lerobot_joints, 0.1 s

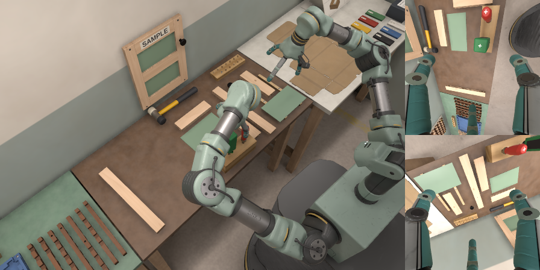R joints 117 38 -83 80 -118 124 138, 559 -223 339, 22 17 -96, 67 69 28, 142, tips 0 -82 147, 71 41 147, -71 41 147. L joints 128 31 -95 100 -110 117 -116, 488 134 335, 28 3 -96, -79 -56 -25, 142, tips 0 82 147, 71 -41 147, -71 -41 147. Torso joints 276. Base. Camera 55 555 1233, 43 -32 -84, -64 -77 -3
{"right_j1.pos": 116.6, "right_j2.pos": 38.1, "right_j3.pos": -83.4, "right_j4.pos": 79.9, "right_j5.pos": -118.1, "right_j6.pos": 123.9, "right_j7.pos": 137.9, "right_grip.pos": 100, "right_thumb_x.pos": 0.0, "right_thumb_y.pos": -81.8, "right_thumb_z.pos": 146.7, "right_index_x.pos": 70.7, "right_index_y.pos": 40.8, "right_index_z.pos": 146.7, "right_middle_x.pos": -70.7, "right_middle_y.pos": 40.8, "right_middle_z.pos": 146.7, "left_j1.pos": 128.1, "left_j2.pos": 31.1, "left_j3.pos": -94.5, "left_j4.pos": 99.5, "left_j5.pos": -110.4, "left_j6.pos": 116.7, "left_j7.pos": -116.4, "left_grip.pos": 100, "left_thumb_x.pos": 0.0, "left_thumb_y.pos": 82.0, "left_thumb_z.pos": 146.6, "left_index_x.pos": 71.1, "left_index_y.pos": -41.1, "left_index_z.pos": 146.5, "left_middle_x.pos": -71.1, "left_middle_y.pos": -41.0, "left_middle_z.pos": 146.5, "t1.pos": 276.1, "forward.pos": 0.0, "left.pos": 0.0, "turn_left.pos": 0.0}

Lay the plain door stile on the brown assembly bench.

{"right_j1.pos": 116.6, "right_j2.pos": 38.1, "right_j3.pos": -83.3, "right_j4.pos": 80.1, "right_j5.pos": -118.2, "right_j6.pos": 123.8, "right_j7.pos": 138.1, "right_grip.pos": 100, "right_thumb_x.pos": 0.0, "right_thumb_y.pos": -81.8, "right_thumb_z.pos": 146.7, "right_index_x.pos": 70.7, "right_index_y.pos": 40.8, "right_index_z.pos": 146.8, "right_middle_x.pos": -70.7, "right_middle_y.pos": 40.8, "right_middle_z.pos": 146.8, "left_j1.pos": 128.0, "left_j2.pos": 31.1, "left_j3.pos": -94.5, "left_j4.pos": 99.5, "left_j5.pos": -110.4, "left_j6.pos": 116.7, "left_j7.pos": -116.4, "left_grip.pos": 100, "left_thumb_x.pos": 0.0, "left_thumb_y.pos": 82.0, "left_thumb_z.pos": 146.6, "left_index_x.pos": 71.1, "left_index_y.pos": -41.1, "left_index_z.pos": 146.5, "left_middle_x.pos": -71.1, "left_middle_y.pos": -41.0, "left_middle_z.pos": 146.5, "t1.pos": 276.1, "forward.pos": -0.9, "left.pos": 37.5, "turn_left.pos": -0.7}
